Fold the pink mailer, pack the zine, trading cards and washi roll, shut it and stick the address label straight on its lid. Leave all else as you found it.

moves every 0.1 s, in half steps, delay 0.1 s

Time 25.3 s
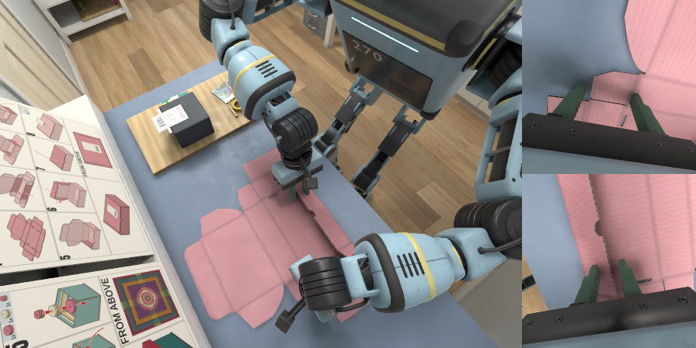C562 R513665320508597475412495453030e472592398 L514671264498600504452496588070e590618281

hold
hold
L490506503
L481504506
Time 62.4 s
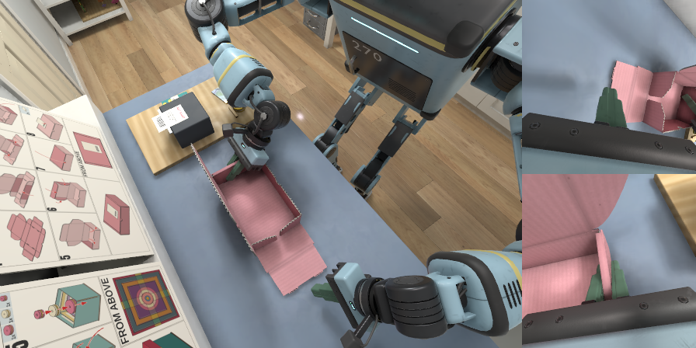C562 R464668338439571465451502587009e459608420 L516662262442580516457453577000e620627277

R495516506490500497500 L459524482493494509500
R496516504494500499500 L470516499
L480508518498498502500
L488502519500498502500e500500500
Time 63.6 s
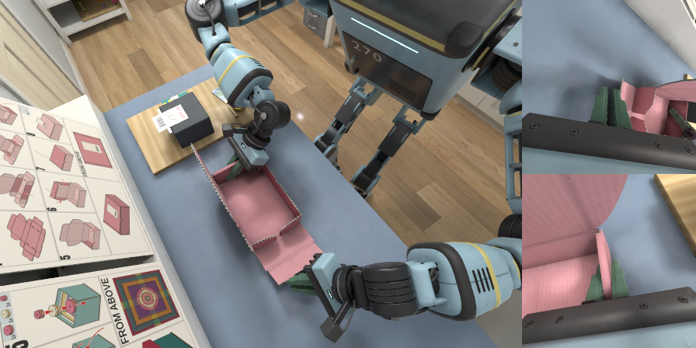C562 R464668338439571466451501587009e460608420 L503659267433573512458448574015e615629278

L479482536507498509531
L476490540501498508500
L476494542497496506508
L473498548496496504500
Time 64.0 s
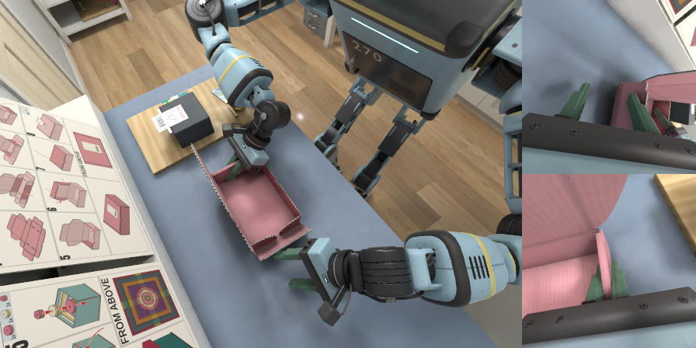C562 R464668338439571466451500587009e460608420 L500654274427568512459443572060e615630279

L471498550494498501500
L471500550492498501500e478502504
L474502546490496501491
L476508542484496499500
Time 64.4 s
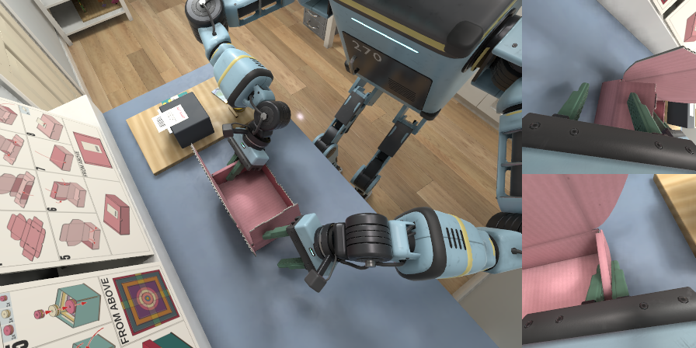C562 R464668338439571466451501587009e460608420 L494653285426566507459446573062e611632280

L478512540478496496488
L481516534470498493500
L485522527465498491500
L491524513463498489500
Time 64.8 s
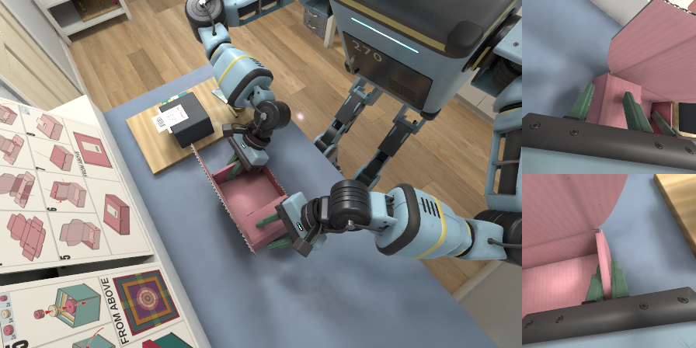C562 R464668338439571466452500587009e460608420 L490655293427568494455459579046e604633282

L498526502461498486488
L501522494461500484500
L502522496469500483495
L503524492479500486500e480492502
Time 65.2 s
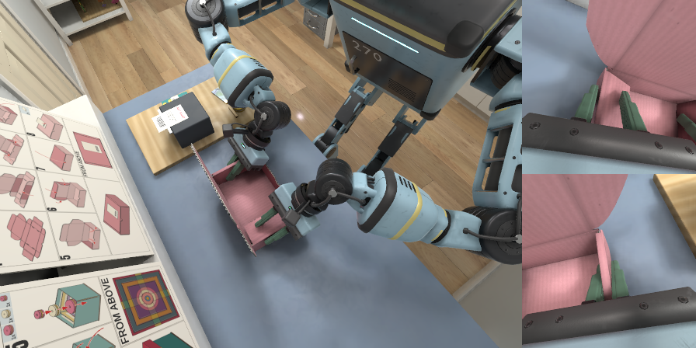C562 R464668338439571466452500588009e460608420 L489659294433569473451487586035e598633284

L503528492489500489490
L503520490496500496492
L503514494502502498491
L505508490506500501500
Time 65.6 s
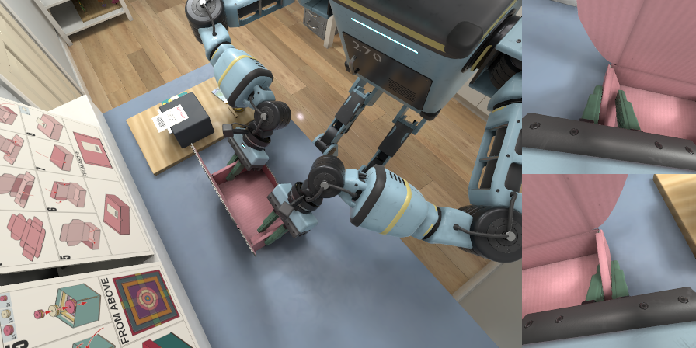C562 R464668338439571466452500588009e460608420 L489662293438570465450499587023e595633284

L503500490508498503478
L503498490
L503498492
L501496492502500500500
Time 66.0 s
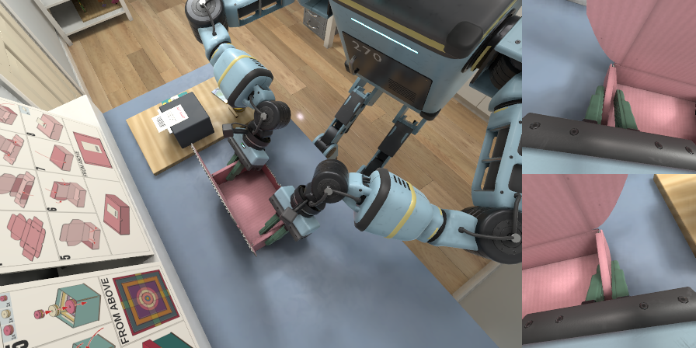C562 R464668338439571466451500587009e460608420 L490662292436570468451494587017e597633283

L501494492506500501500
hold
L501500494500500500500
hold
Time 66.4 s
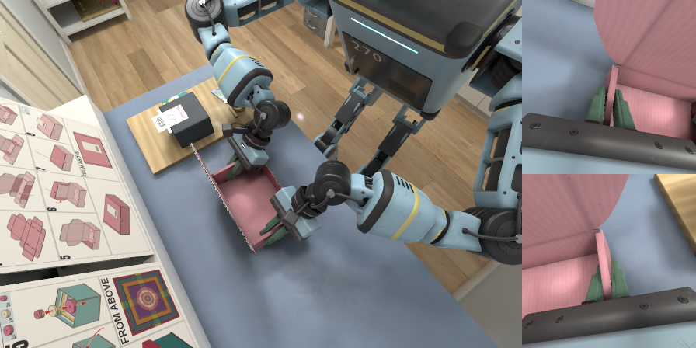C562 R464668338439571465451501587009e459608420 L490661292436571471451491587013e598633283

L501500494496500500500
L498500496490500495500
L498498496485500491500
L498498496487500493500
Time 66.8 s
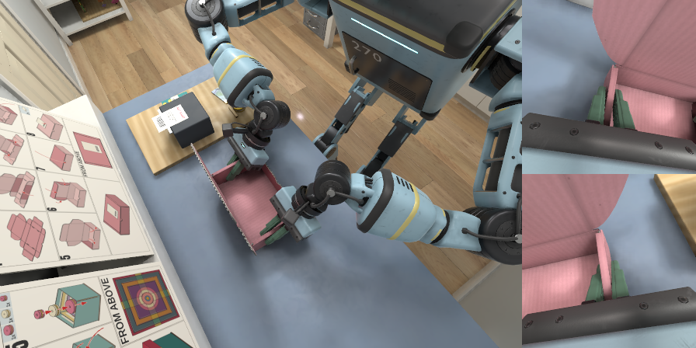C562 R464668338439571465451501587009e459608420 L490661292436570470451492587013e598633283

hold
L501504494
hold
hold
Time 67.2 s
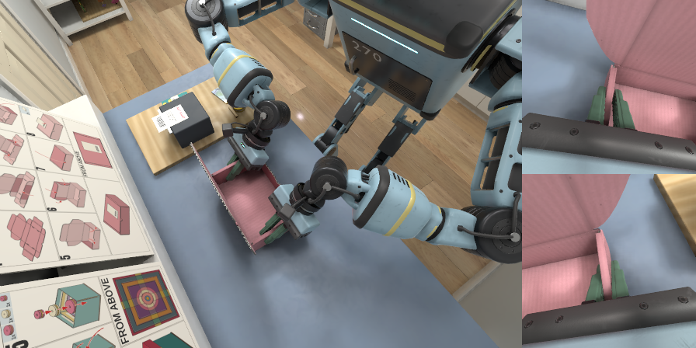C562 R464668338439571465451501587009e459608420 L490661292438570466451499587013e596632283

hold
L498510498498498498510
L498518500498498498507
L498524500
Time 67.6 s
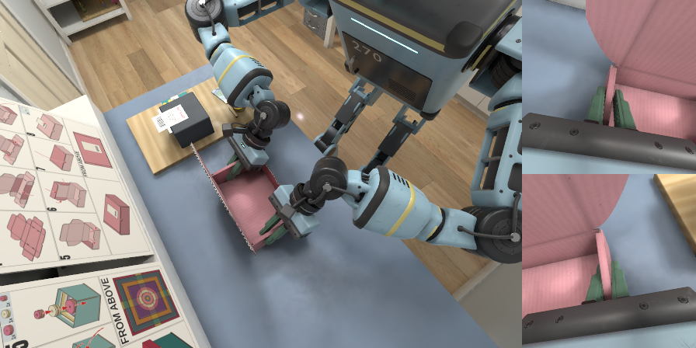C562 R464668338439571465451501587009e459608420 L490661292438570466451499587022e596632283

L500526500498500498500
L500516500
L500508498500500500480
L500506496504500500500
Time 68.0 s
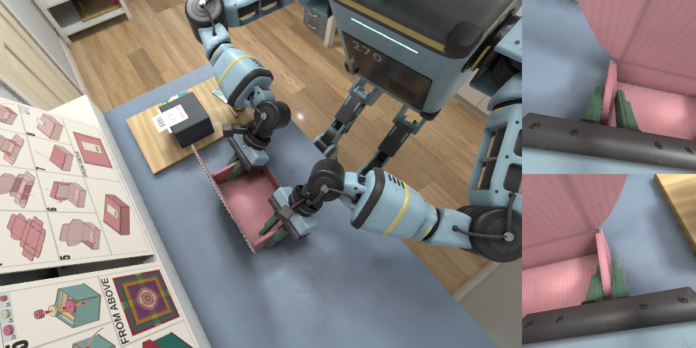C562 R464668338439571466451500587009e460608420 L490665292438570465451500587020e596634284

L500504496506500501500
L500502498508500503500
L500500498512500505500
L500498498512500505500
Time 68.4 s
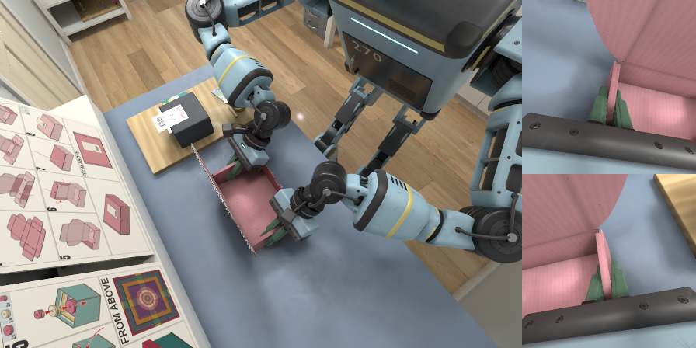C562 R464668338439571466452500587009e460608420 L490665292437570466450497587009e597635284

hold
hold
L500498498506502501500
L500498498498502498500e496488496
L498496498493502493500
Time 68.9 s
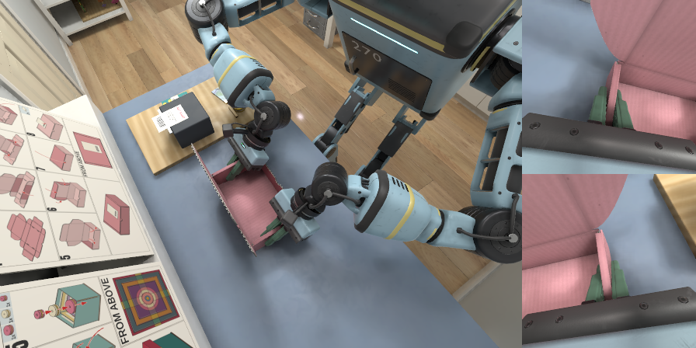C562 R464668338439571466452500587009e460608420 L490665292437570467450495586010e598635284

L498496498494502495500
hold
hold
L500508498500500498507
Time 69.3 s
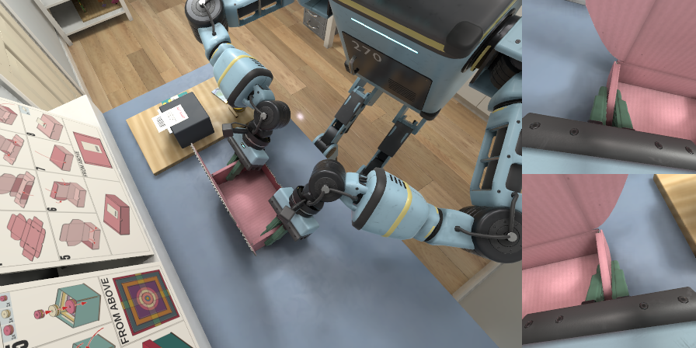C562 R464668338439571465452501587009e459608420 L490664292438570464450500587009e596633284

L500518498
L500526498
L500530500500500498500
L500530500
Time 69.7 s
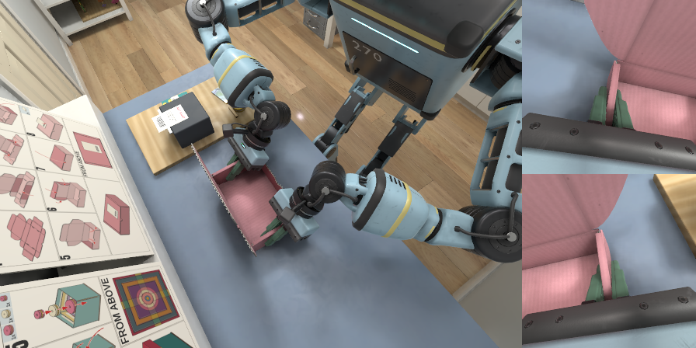C562 R464668338439571466452500587009e460608420 L490666292438570465450500587010e597634284

hold
hold
hold
R498508504500498502517 L500512498500500498516
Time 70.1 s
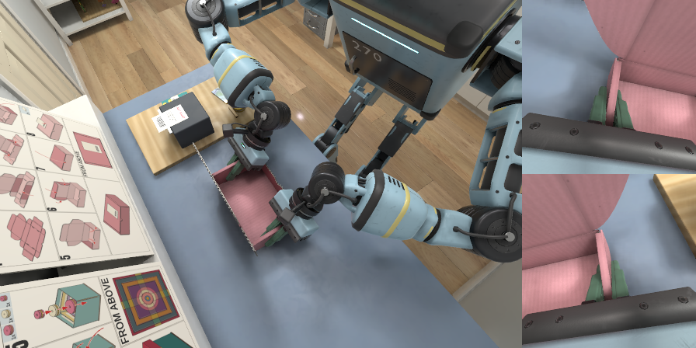C562 R464668338439571466452500588009e460608420 L490667292438570465451500587010e597634284

R500496504e498490504 L502498500
R507460509e495474508 L510458505500500500500
R519422516e493456511 L519420510
R519412530498500502500e490452523 L523420508
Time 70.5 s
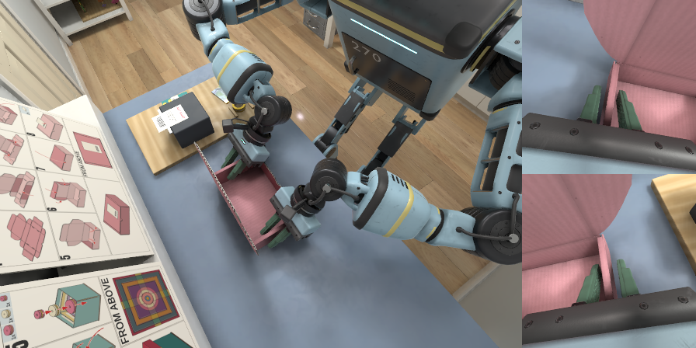C562 R465662339439571466451500587026e459605420 L492661292439571465450500587026e597633283

R510426545e489460535 L520440504
R500458568e482476561 L512452497500504498500
R494486588502500498540e481486579 L511454495499512494509
R493500598507498493540e483492593 L507454493499530488500
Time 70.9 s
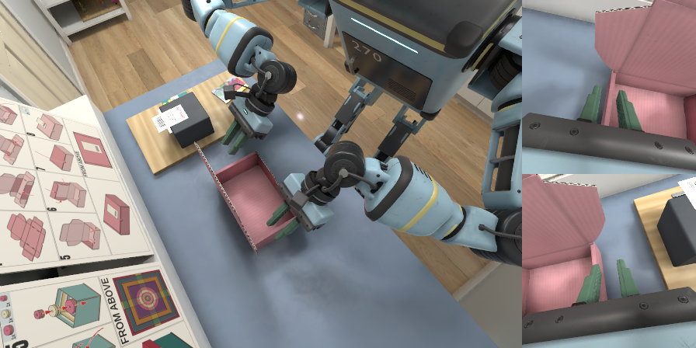C562 R467649351439571465451500587026e456597429 L496648292438571466453501588026e599626280

R495504600514494483540e488492605 L503456488498548482500
R497506600520490476540e495488614 L498458482498556482500
R499508600525488470540e503488617 L496462480498556480500
R499506602525488466540 L496460478496556480500
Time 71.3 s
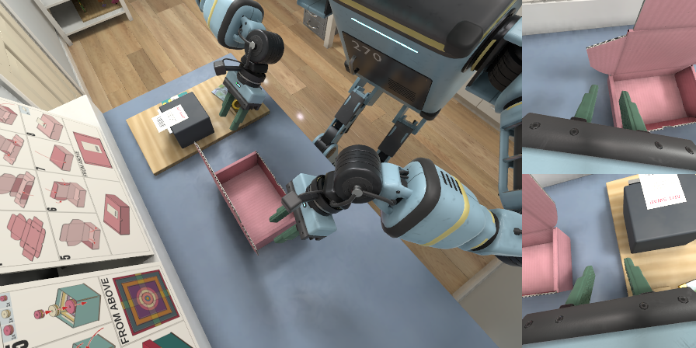C562 R467649373451582470446498584054e454595451 L496638289440579486487507599035e601617277

R501508602525486466533 L496464480496556480500
R500506604527486466500 L494462477496556480500
R500504604527486466500 L494462475496558480500
R498502604527488466500 L492462475496558478500
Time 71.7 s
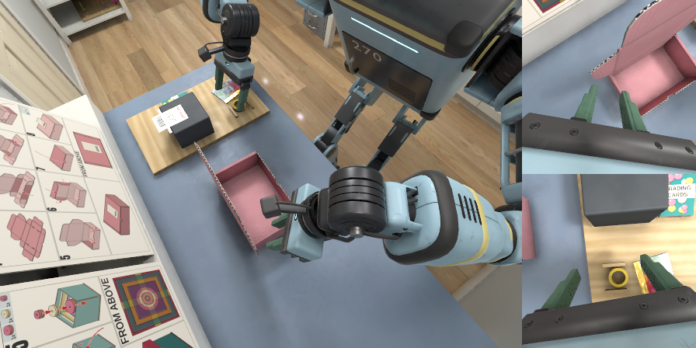C562 R467651393473594482438497578095e458594476 L496631285450586505524509597035e597608277

R499504602525488468500 L488466477496556480500
R498510590520490476500 L482474482496552482500
R497514578513494485500 L475484486496546482500
R497512554507498491500 L475490490497538486500
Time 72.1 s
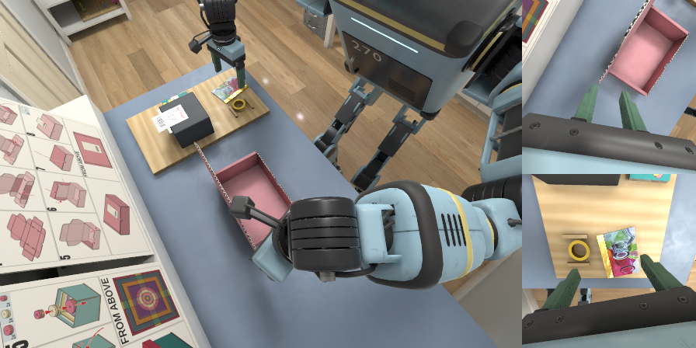C562 R467652416497600498430500571095e466596493 L492623280472594521567503574035e582599282

R498506526 L478496496497530490500
R499502506 L482502496497524492500
L482502496497522492500
L484500497497520492500
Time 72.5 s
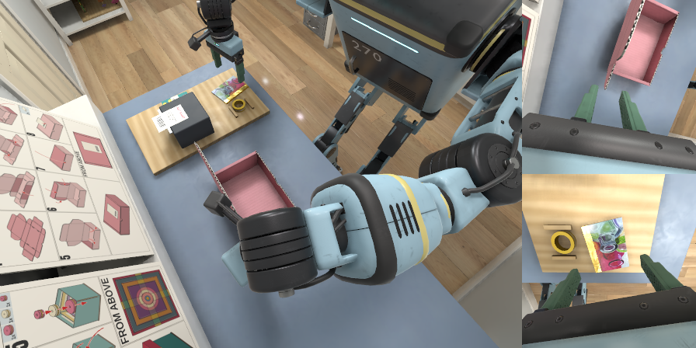C562 R467653422500600499429500571095e470598499 L488622279485596525582498557035e566591293

L490500501496512496500
hold
hold
L500500496
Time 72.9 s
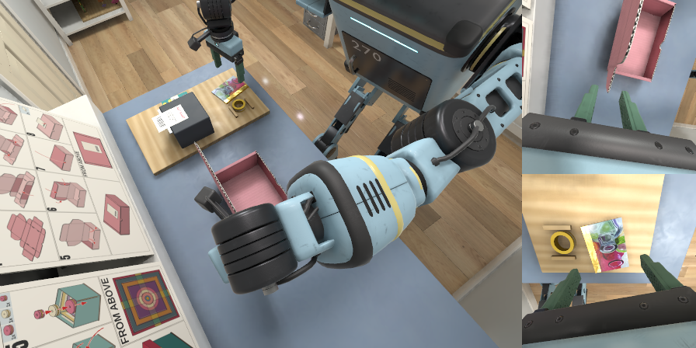C562 R466653422500600500429500571095e469597499 L486622280490596525586496551035e557586304

hold
hold
hold
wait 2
R502498502 L502500500
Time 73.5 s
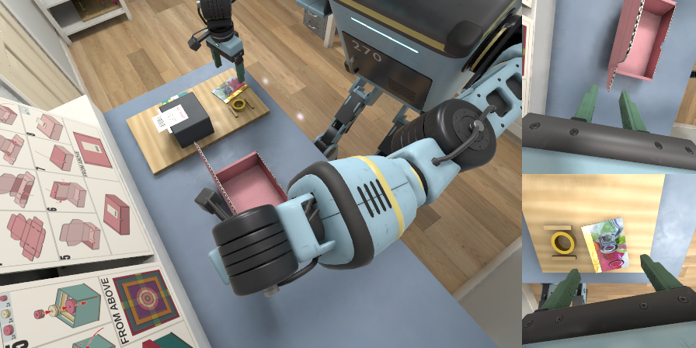C562 R467653422500600500430500571095e469597499 L486622279490596524586496551035e557586304

hold
hold
hold
R500524500
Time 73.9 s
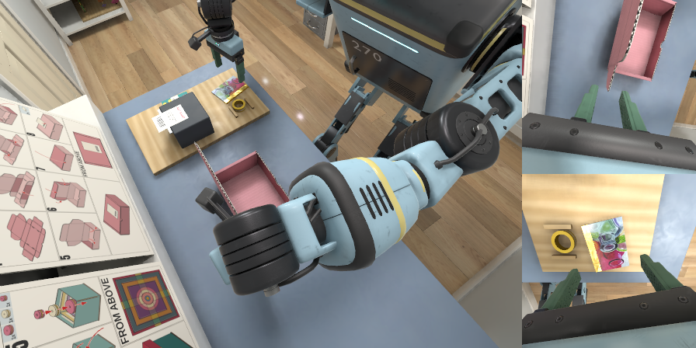C562 R467653422500600500430500571095e470597499 L486622279490596524586496551035e558586303

R502548500
R504558500502502500500
R504554500
R502542500
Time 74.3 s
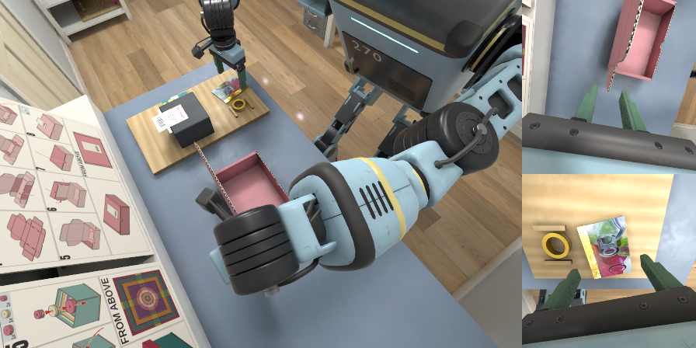C562 R467660422500600500430500571095e469599498 L486622279490596524586496551035e558586303

R500528502
R500516500
R500508500
R500504500
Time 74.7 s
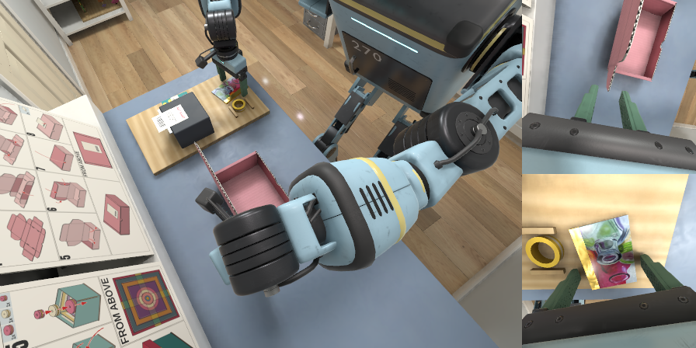C562 R467668422500600501430499572095e468601497 L486622279490596524586496551035e558586303

hold
hold
R500502500500500500474
hold
